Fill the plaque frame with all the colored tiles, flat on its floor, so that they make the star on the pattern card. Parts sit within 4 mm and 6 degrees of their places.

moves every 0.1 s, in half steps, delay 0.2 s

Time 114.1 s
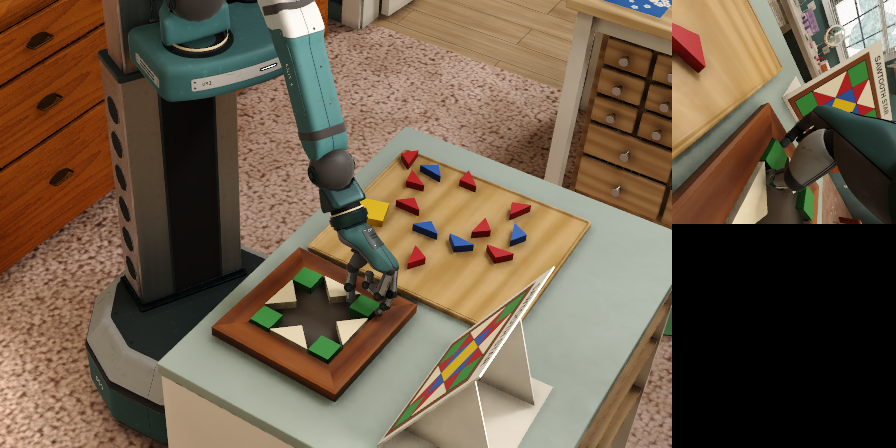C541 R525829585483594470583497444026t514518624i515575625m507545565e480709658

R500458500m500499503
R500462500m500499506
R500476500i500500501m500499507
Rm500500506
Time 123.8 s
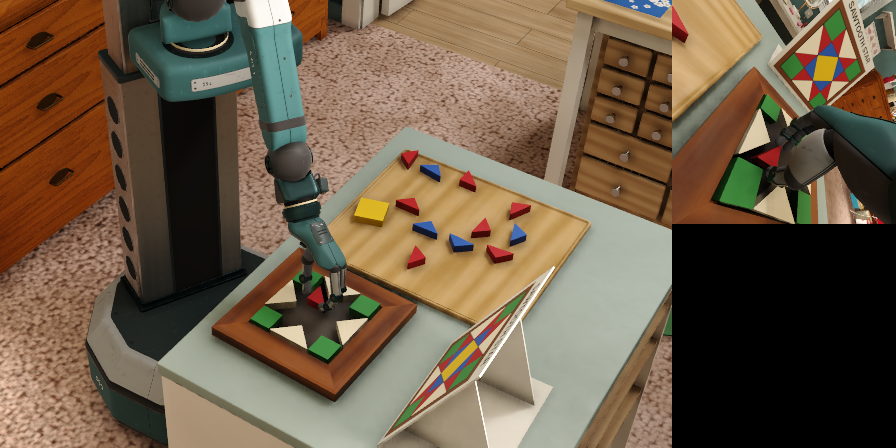C541 R504825586486597483564496423045t515517624i524577626m506577625e470701659

R504496444497538466500i500503500
R502500453498530470500
R502500469497520479500
R500500484498512489500
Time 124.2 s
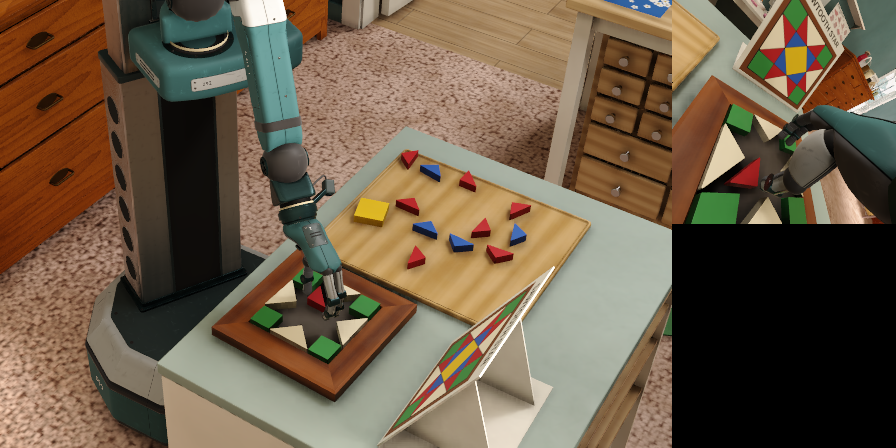C541 R506824577501599483545484412061t515509624i524585626m506585626e469704656

hold
R499500498
hold
R502500499
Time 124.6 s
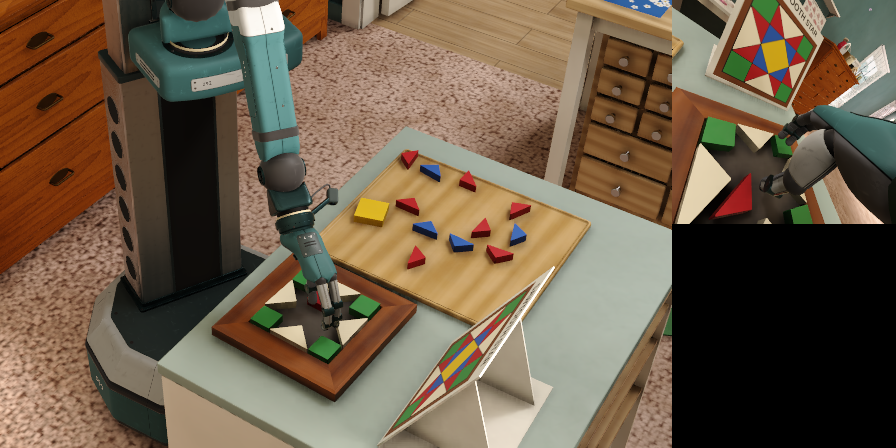C541 R506824574507598482537481409062t515508624i524585626m506585626e469705655

R509508495500498500500
R515516492
R513520491
R509522495500498500500
R509514508
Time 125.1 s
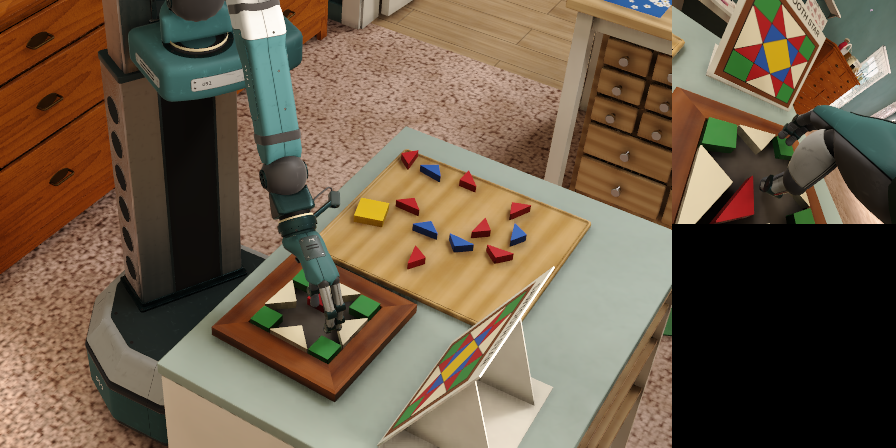C541 R508826573507598482538481409062t515508624i524585626m506585626e470708653

R512506519500496500500
R509500529
R502500533500498500500
R497500527
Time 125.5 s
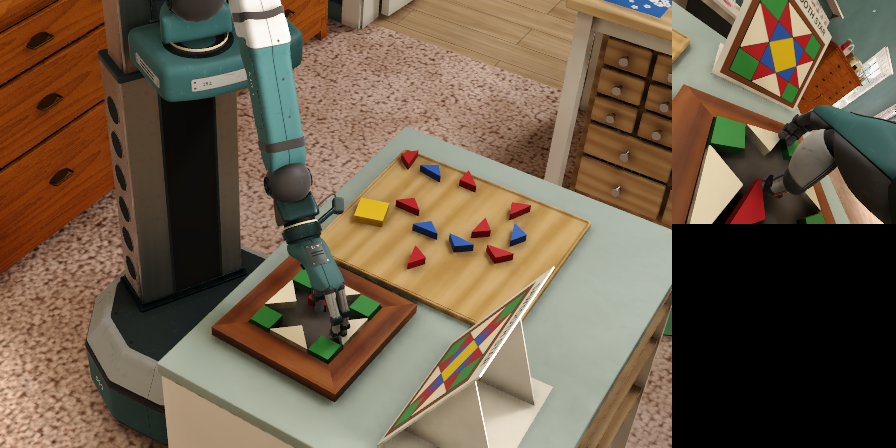C541 R510828575508598483540481410062t515508624i524585626m506585626e472708654

R494500521
hold
hold
R500500500
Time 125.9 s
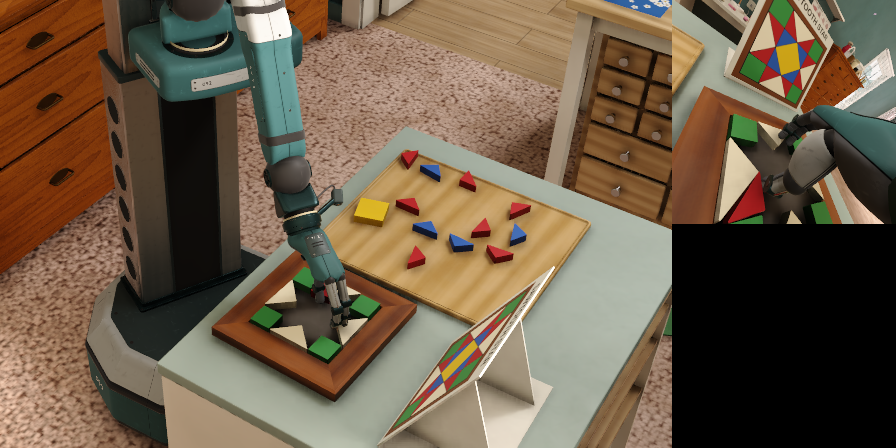C541 R509828580508598483540481410062t515508624i524585626m506585626e471706655

hold
R500496500
R499482498
R503468500500498500500t500507500i500494500m500494500
R524458519501494502500t500513500i500488500m500488500
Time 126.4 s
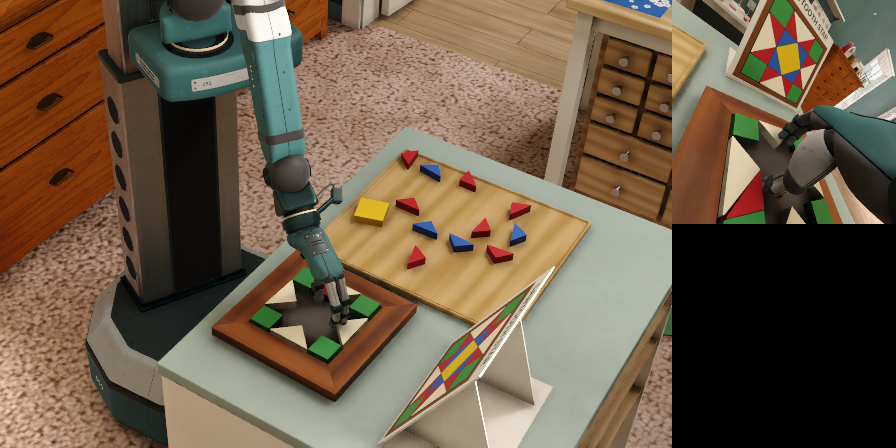C541 R509828580508598483540481410062t515508624i524585626m506585626e471706656

R551460543504488502500m500488500
R578474565504482502500t500511500i500489500m500489500
R596490578507478502500t500503500i500494500
R606500585508476503500t500502500i500496500
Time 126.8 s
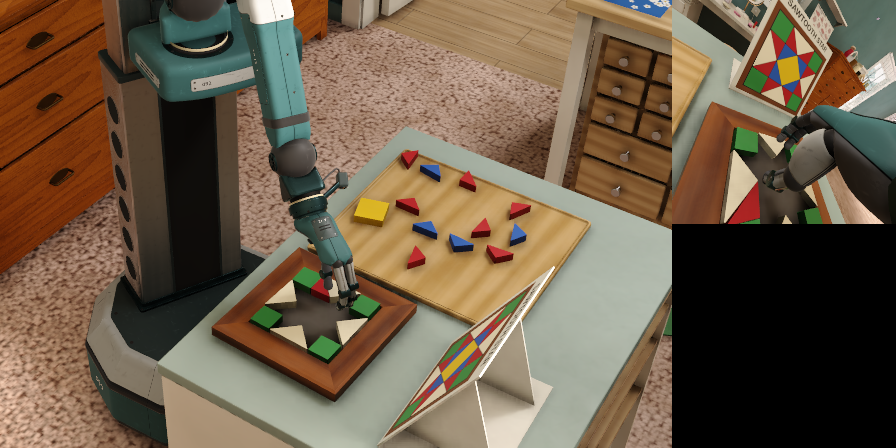C541 R518819588508599485547483413037t515521624i524573626m506572626e473700662

R612500588508476503500
R610500589507474502500t501505499i499496499m500497499
R610500589507474502500t500502500i500498500m500499500
R610500589508476503500i499500500m500501500
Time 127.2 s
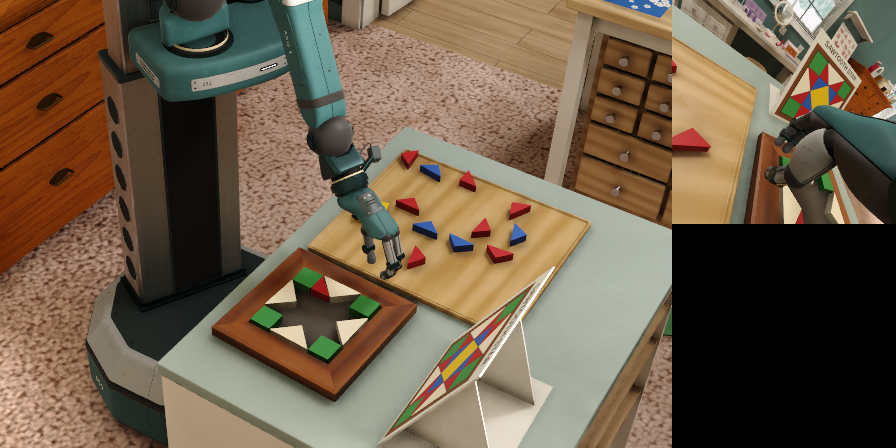C541 R536819603508599491560488421032t515523624i524569626m506569626e482699669

R610500589508476503500i500502500m500501500
R610500592507476505500i500501500m500501500
R609502591507476505500
R604510585505480503500
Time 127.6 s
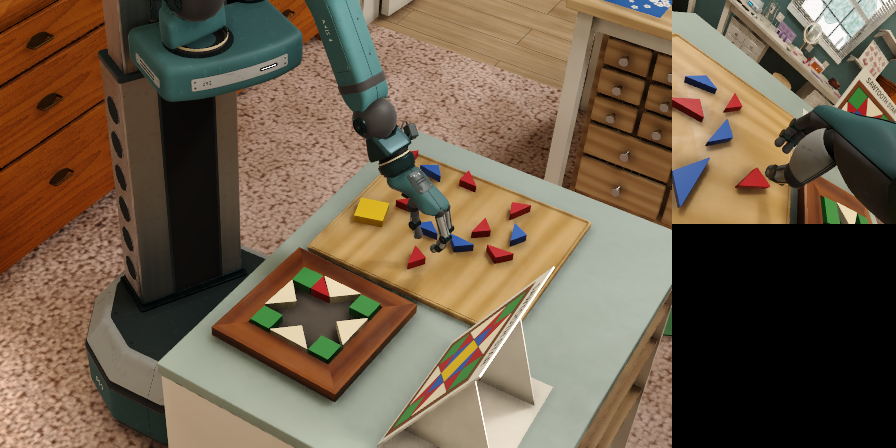C541 R561820623506600498575494434029t515524624i523569625m506569625e492700677

R591522577506484500500
R567526558504490499500
R543524537504496499500
R520516517
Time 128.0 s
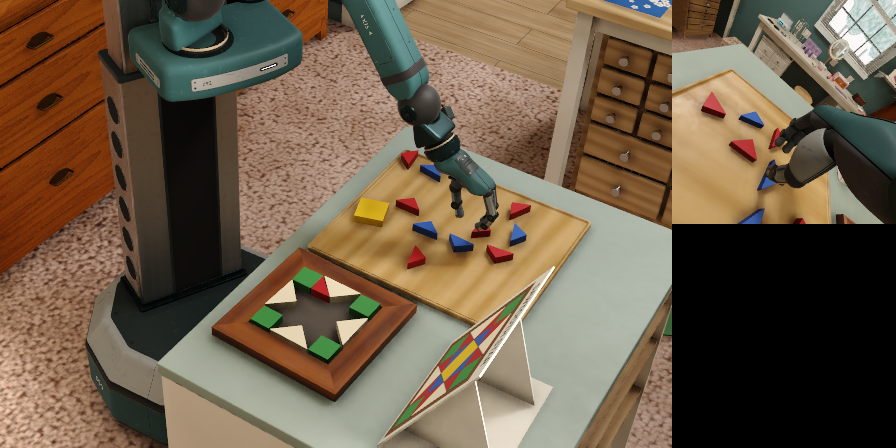C541 R578823638504600502582498443029t515524624i524569625m506569625e501705682

hold
hold
hold
R501512502
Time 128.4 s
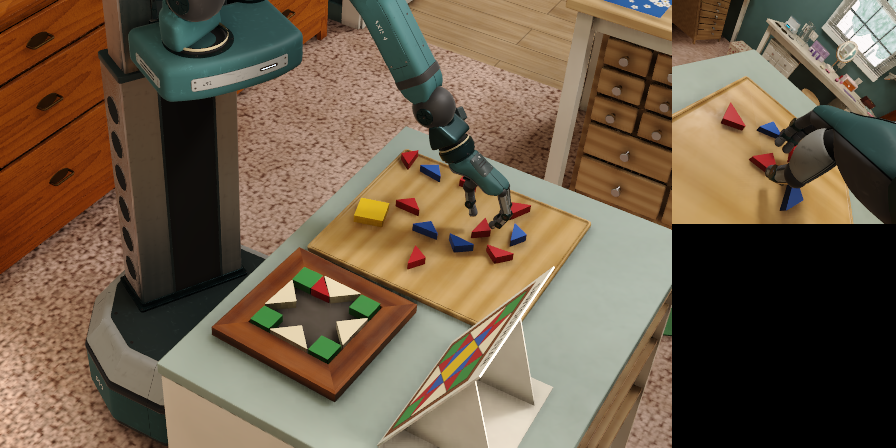C541 R581825640504600503582498443029t515524624i524569625m506569625e503707682

R501528502
R500536500
R500532500t500505500i500495500m500495500
R498518501
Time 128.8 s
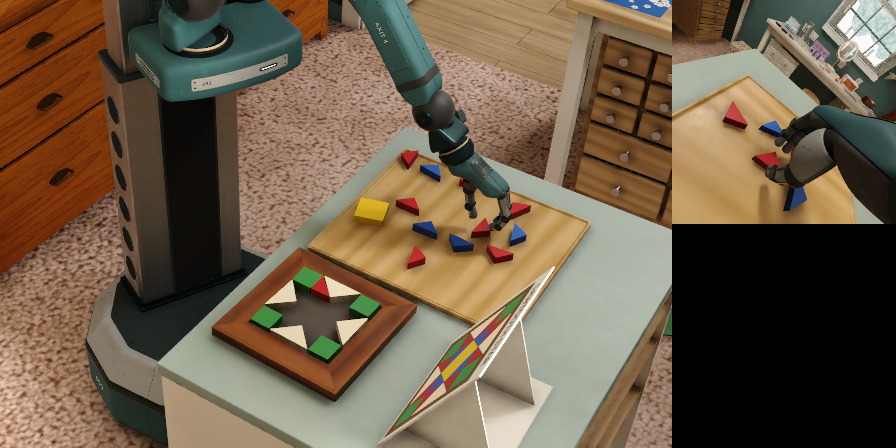C541 R581830641504600503582498443029t515524624i524569625m506569625e504710681

Rt500505500i500495500m500495500
Rt500502500i500499500m500499500
Rt500505499i500497499m500497499
Rt501506498
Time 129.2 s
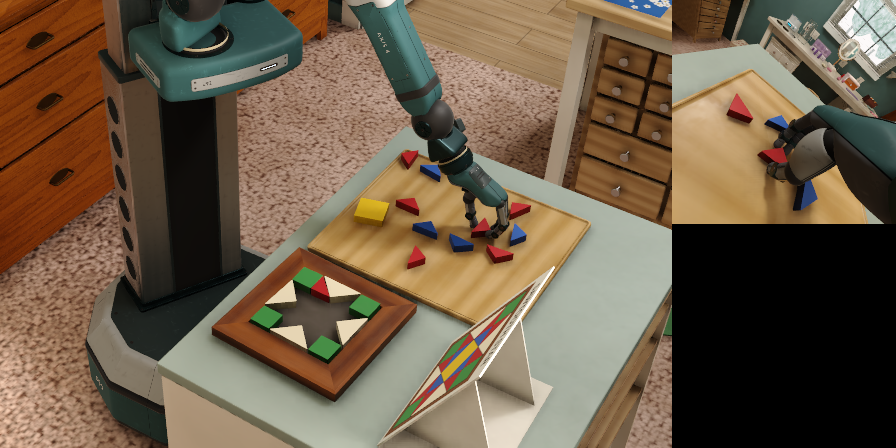C541 R581832641504600503582498443020t515529625i524564626m506564626e505712681

Rt501507498i500496499m500496498
Rm500497499
Rt500505499
hold
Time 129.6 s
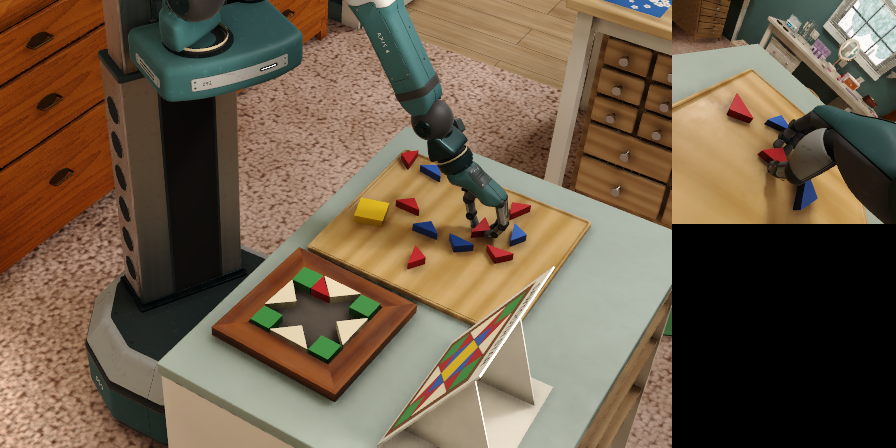C541 R581832641504600503582498443017t515531624i524563625m506563625e505712681

hold
R500486500
R499468498
R491444492500504497500
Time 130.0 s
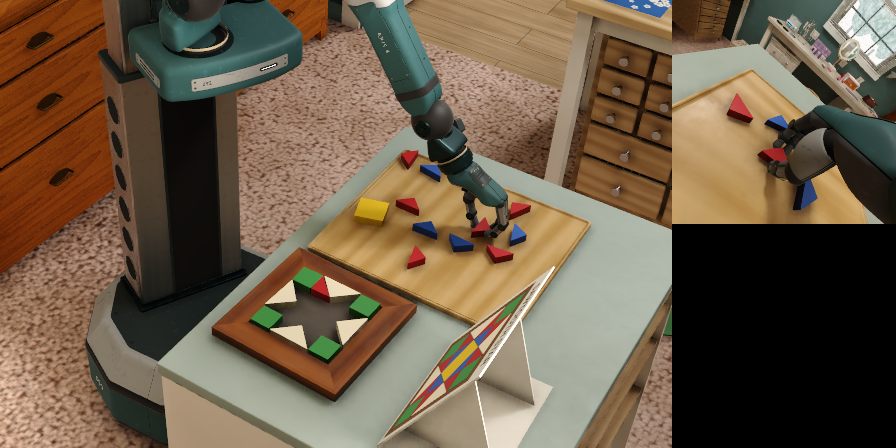C541 R581831641504600503582498443017t515530624i524563625m506563625e505711681

R479432482500508497500
R449450460503516497500
R420476437504524499500
R404494422505530496500
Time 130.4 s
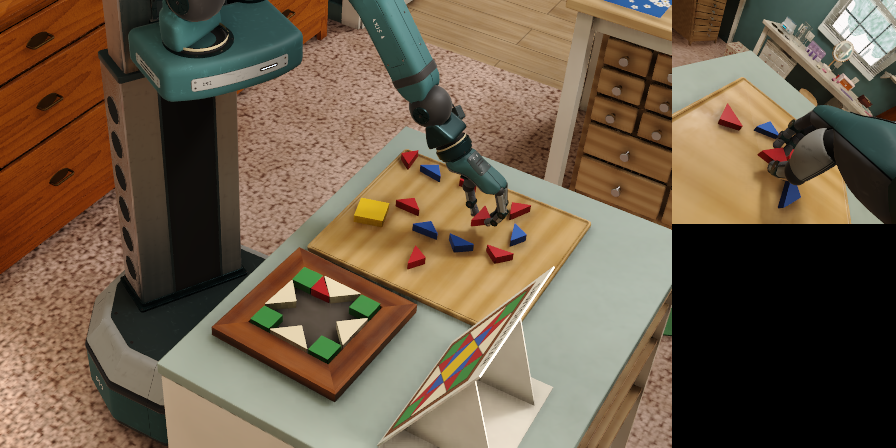C541 R576820637506600504579497439017t515531624i524563625m506563625e499703682

R402498419506532495500
R399500418506534495500
R396500418505534496500
R395500417503534495500
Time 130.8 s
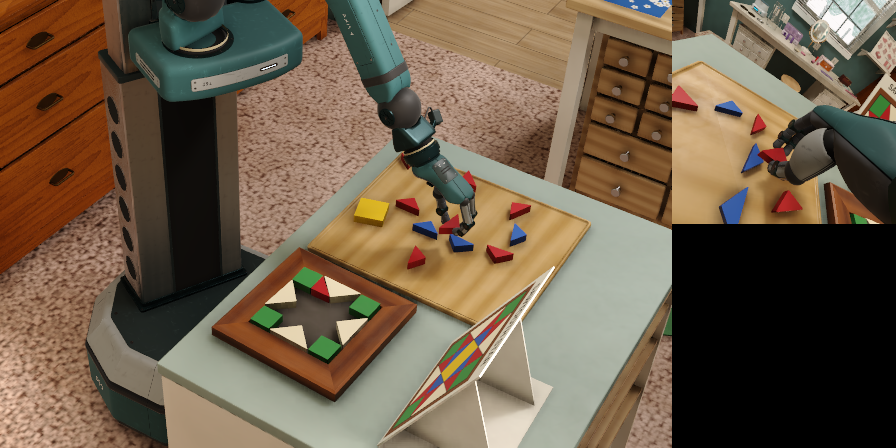C541 R560819623510599505565498424017t515531624i524563625m506563625e490699675

R394500415503534495500
R395502417503534495500
R395500417503534495500
R395500417503534495500
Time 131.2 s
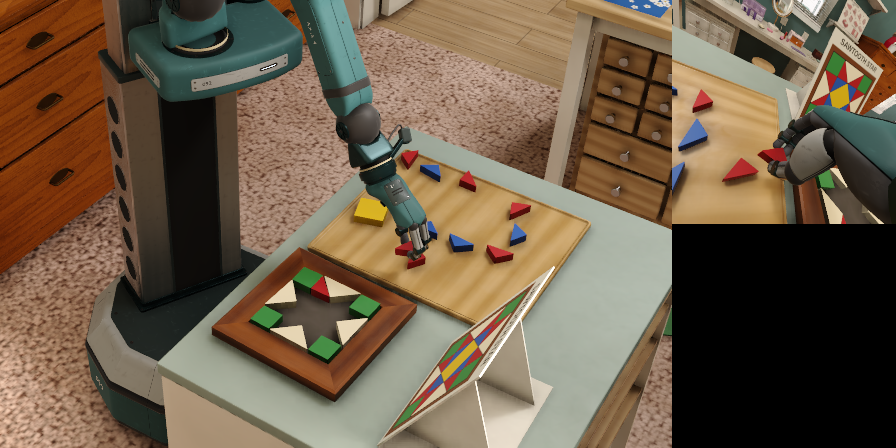C541 R539819607516599505545498411017t515531624i524563625m506563625e481698669

R395502417502532496500
R403510423500528497500
R414518432499522498500
R435520450498514501500
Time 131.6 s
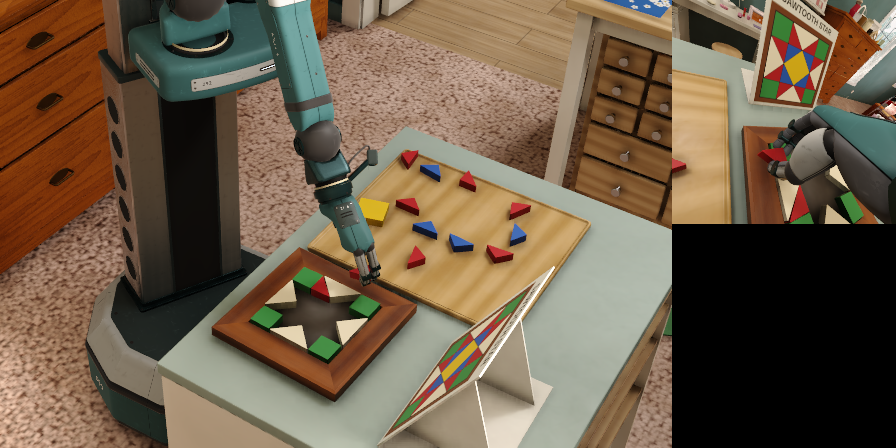C541 R519820590521598503523498403017t515531624i524563625m506563625e472700662

R457518469
R478510484
R492504494498500501500
hold
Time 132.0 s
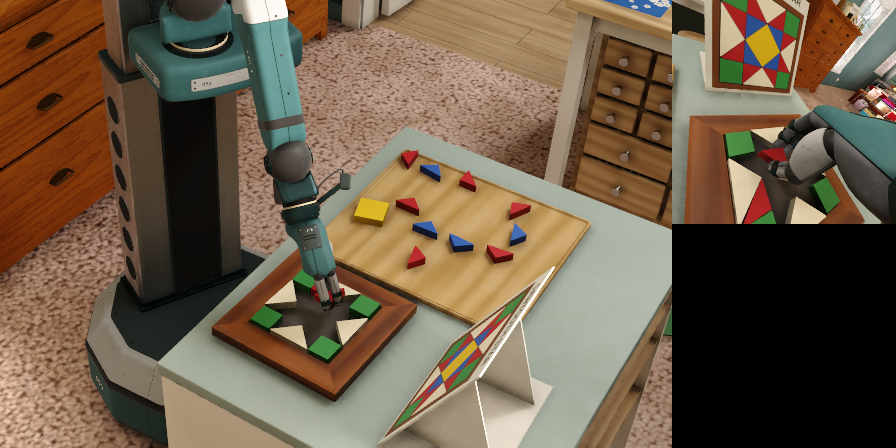C541 R508823581520598501514498401017t515531624i524562625m506563625e469703657

hold
R497508500
R497516500500502500500
R500522500
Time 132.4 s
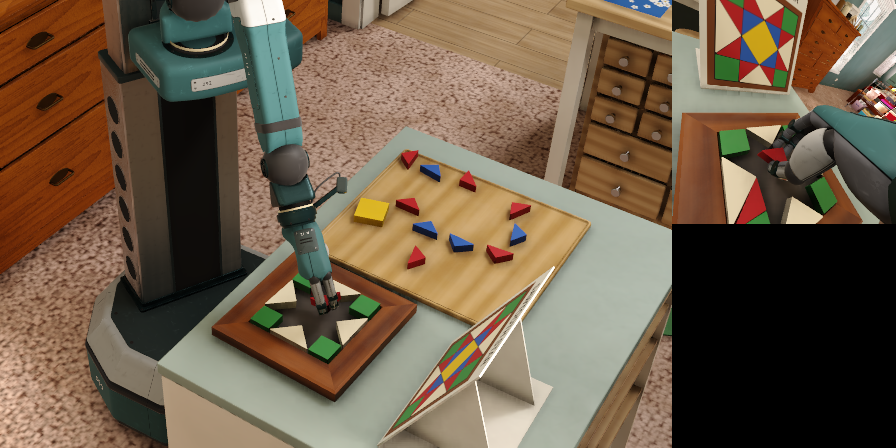C541 R508824581520598501515498401017t515531624i524562625m506563625e469703657

R500524500t501504499m500498499
R500524500500500500500t500501500i500499500m500499500
R500518500t500499500i500501500m500501500
R500508500t500497500i500503500m500504500
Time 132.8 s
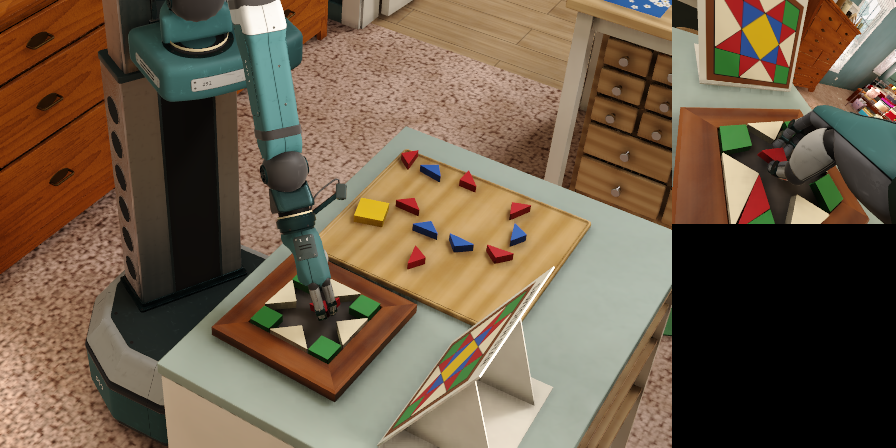C541 R507829581520598501514498401017t515530624i524563625m506563625e470706654

Rt500497500i500503500
hold
Ri500502500
Rm500501500
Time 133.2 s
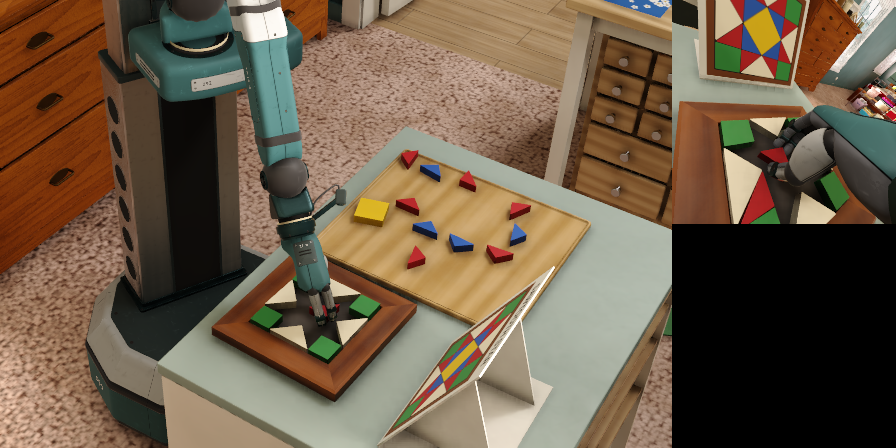C541 R508830581520598501514498401024t515527624i524566625m506566625e470707654

R500498500
R500488500
R500476497498498501500t500494500i499506500m500506500
R498468489493494504500t500482500i499518500m500518500
R496468477487486509500t500482500
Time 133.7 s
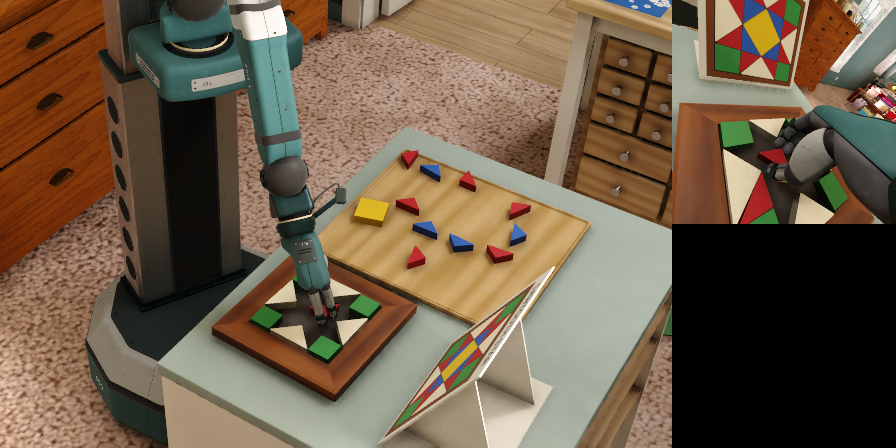C541 R508827580520598500515497401031t515524624i524570625m506570625e470705655

R494480463479478516500t500487500i500512500
R492492454472474519500
R493500461475478517500
R496502474484486512500
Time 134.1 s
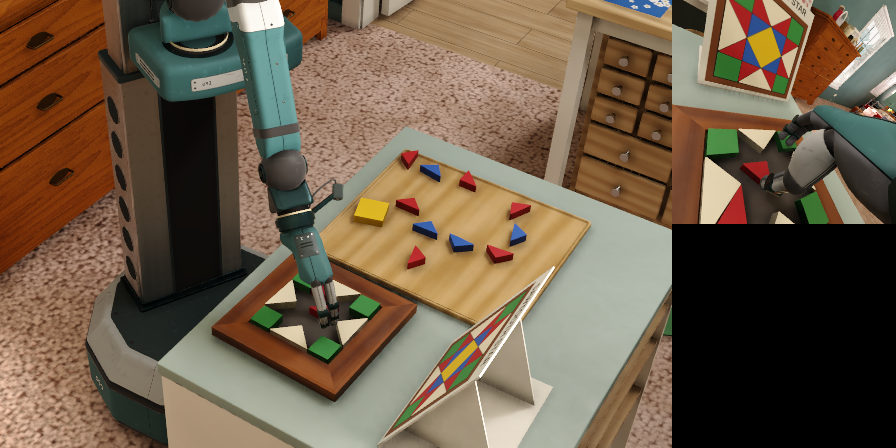C541 R506823573511599489529486405061t515509624i524585625m506585625e468705655

R498500486
R499500496497498503500
hold
hold
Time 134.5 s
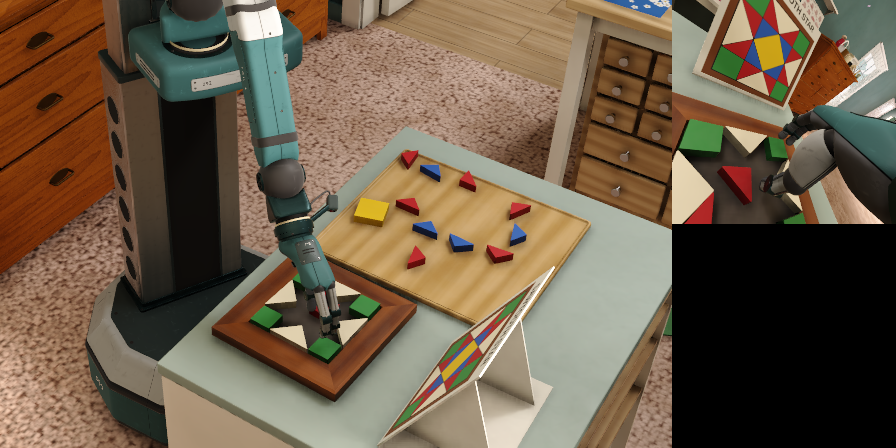C541 R505823570507598482536481409062t515508624i524585625m506585625e468707653

R498510501
R497518503
R497524503
R498520504
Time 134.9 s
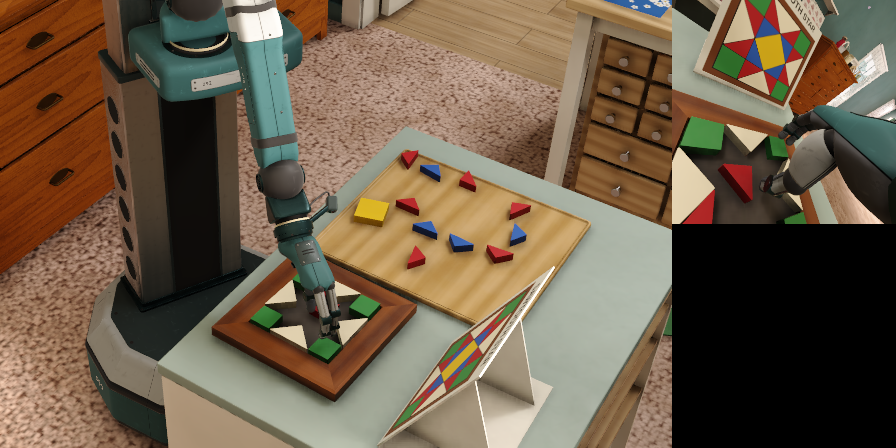C541 R505825570507598482536481409062t515508624i524585625m506585625e469708653

R505512509500498500500
R513506515
R521500518500496500500
R526500520500494500500
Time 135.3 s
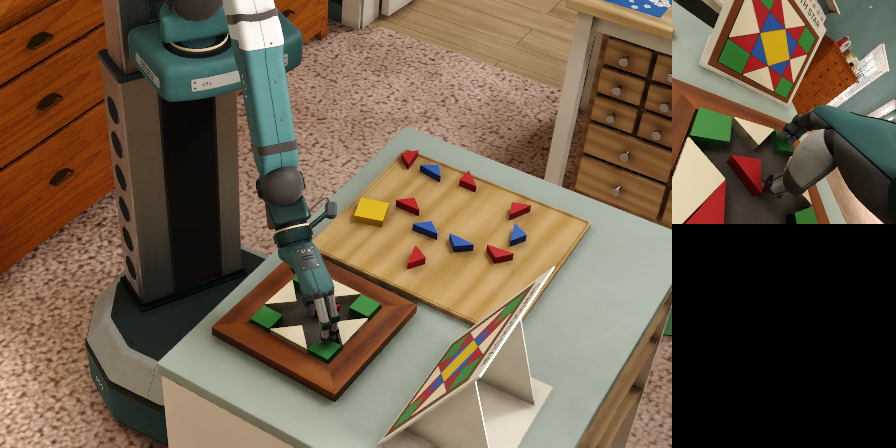C541 R506828572507598482537481409062t515508624i524585625m506585625e470709652

R530500516500494500500
R533500513500494500500
R532500509500494500500
R528500505500496500500
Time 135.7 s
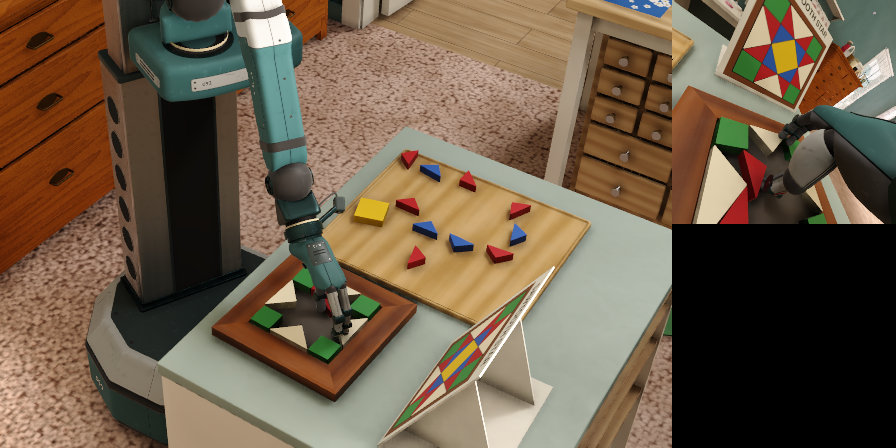C541 R512828575508598482541481411062t515508624i524585625m506585625e472709653

R523500501500496500500
R518500500
hold
hold
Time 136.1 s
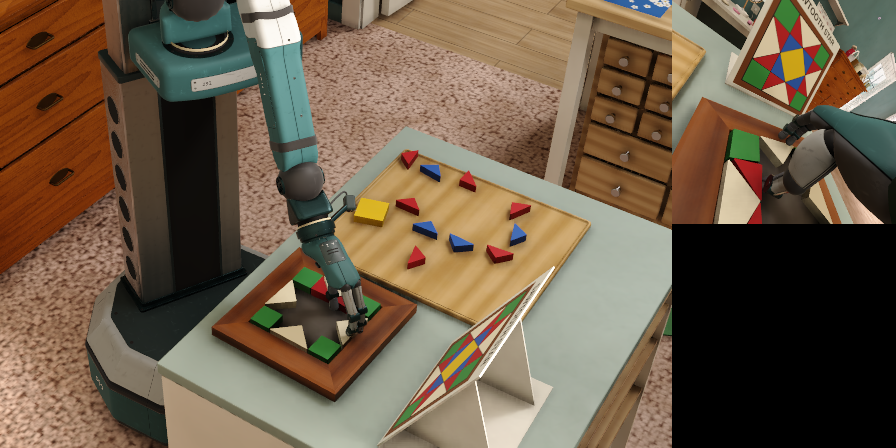C541 R517828576508598483543481412062t515508624i524585625m506585625e474710654

hold
R499484498
R500468500t500507500i500494500m500494500
R519456518500492503500t500503500i500499500m500499500
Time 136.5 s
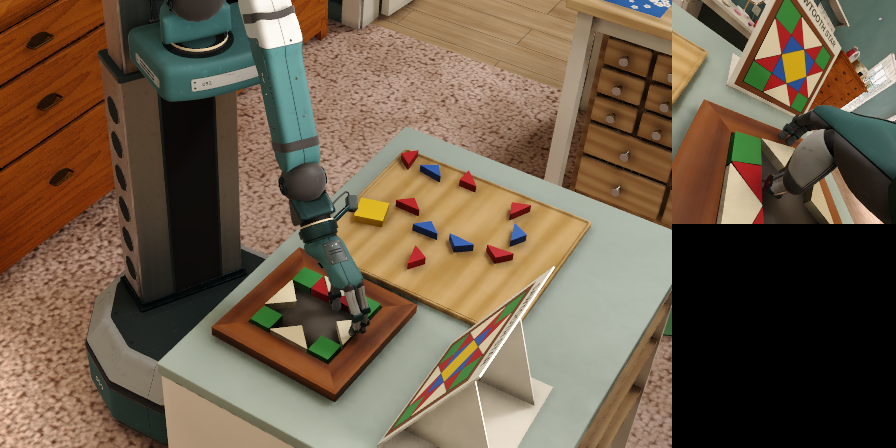C541 R517826575508598482543481412062t515508624i524585625m506585625e474709654

R544456541500484506500t500507500i500497500m500497500
R571470566499474508500i500495500m500495500
R587490584499468511500t500504500i500495500m500495500
R597500593498464513500t500504500i500495500m500495500
